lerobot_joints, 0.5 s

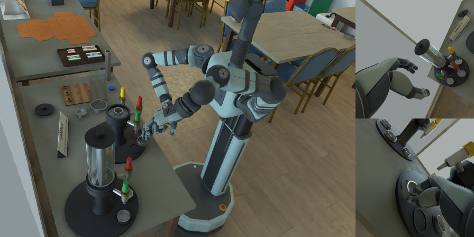R joints 71 40 43 123 -41 68 -100, 402 -121 798, 19 4 -98, 97 13 20, 0, tips 14 33 105, 21 44 106, 6 44 106, -9 36 47. L joints 153 30 36 69 50 -46 -63, 571 275 1286, -1 0 -100, -93 37 1, 55, tips 13 -5 104, 20 -73 105, 6 -73 106, -8 -34 55. Torso joints 772. Base. Camera 929 827 1939, -45 -60 -66, -87 47 16
{"right_j1.pos": 70.7, "right_j2.pos": 40.3, "right_j3.pos": 42.8, "right_j4.pos": 122.7, "right_j5.pos": -40.7, "right_j6.pos": 68.3, "right_j7.pos": -99.6, "right_grip.pos": 0, "right_thumb_x.pos": 13.5, "right_thumb_y.pos": 33.5, "right_thumb_z.pos": 105.0, "right_index_x.pos": 21.1, "right_index_y.pos": 43.5, "right_index_z.pos": 106.0, "right_middle_x.pos": 6.0, "right_middle_y.pos": 43.7, "right_middle_z.pos": 106.0, "right_ring_x.pos": -9.1, "right_ring_y.pos": 36.1, "right_ring_z.pos": 46.5, "left_j1.pos": 153.0, "left_j2.pos": 29.8, "left_j3.pos": 36.1, "left_j4.pos": 68.9, "left_j5.pos": 50.4, "left_j6.pos": -46.1, "left_j7.pos": -63.4, "left_grip.pos": 68, "left_thumb_x.pos": 12.7, "left_thumb_y.pos": -5.2, "left_thumb_z.pos": 104.5, "left_index_x.pos": 20.2, "left_index_y.pos": -72.8, "left_index_z.pos": 105.4, "left_middle_x.pos": 5.7, "left_middle_y.pos": -72.9, "left_middle_z.pos": 105.6, "left_ring_x.pos": -8.4, "left_ring_y.pos": -33.8, "left_ring_z.pos": 55.4, "t1.pos": 772.3, "forward.pos": 0.0, "left.pos": 0.0, "turn_left.pos": 0.0}

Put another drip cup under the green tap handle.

{"right_j1.pos": 57.1, "right_j2.pos": 40.4, "right_j3.pos": 68.3, "right_j4.pos": 114.0, "right_j5.pos": -19.2, "right_j6.pos": 71.6, "right_j7.pos": -91.6, "right_grip.pos": 0, "right_thumb_x.pos": 17.1, "right_thumb_y.pos": 56.9, "right_thumb_z.pos": 94.6, "right_index_x.pos": 17.4, "right_index_y.pos": 34.0, "right_index_z.pos": 101.8, "right_middle_x.pos": 3.7, "right_middle_y.pos": 29.1, "right_middle_z.pos": 97.0, "right_ring_x.pos": -8.6, "right_ring_y.pos": 35.7, "right_ring_z.pos": 46.9, "left_j1.pos": 153.0, "left_j2.pos": 29.9, "left_j3.pos": 36.1, "left_j4.pos": 68.9, "left_j5.pos": 50.4, "left_j6.pos": -46.1, "left_j7.pos": -63.4, "left_grip.pos": 69, "left_thumb_x.pos": 12.6, "left_thumb_y.pos": -5.3, "left_thumb_z.pos": 104.5, "left_index_x.pos": 20.1, "left_index_y.pos": -72.8, "left_index_z.pos": 105.4, "left_middle_x.pos": 5.6, "left_middle_y.pos": -73.0, "left_middle_z.pos": 105.6, "left_ring_x.pos": -8.4, "left_ring_y.pos": -34.0, "left_ring_z.pos": 55.0, "t1.pos": 772.4, "forward.pos": 0.1, "left.pos": 0.0, "turn_left.pos": 0.0}
